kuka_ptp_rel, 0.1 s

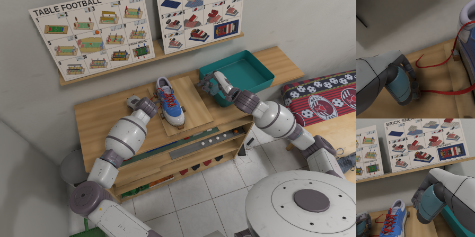R joints 74 41 -34 120 20 -54 84, 822 -104 992, 52 63 -57, 85 -33 41, 0, tips 30 54 100, 26 60 154, 8 54 93. L joints 104 39 -76 89 31 -76 78, 932 218 787, 15 2 -99, -90 -41 -14, 1, tips 24 -42 133, 27 -74 135, 9 -54 93. Torso joints 315. Base. Camera 176 271 1826, 51 -20 -84, -37 -93 0

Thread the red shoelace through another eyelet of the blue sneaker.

L: PTP_REL {A1 0.51, A2 0.13, A3 0.42, A4 0.41, A5 0.49, A6 -0.71, A7 -0.45}
L: GRIP(1.4)
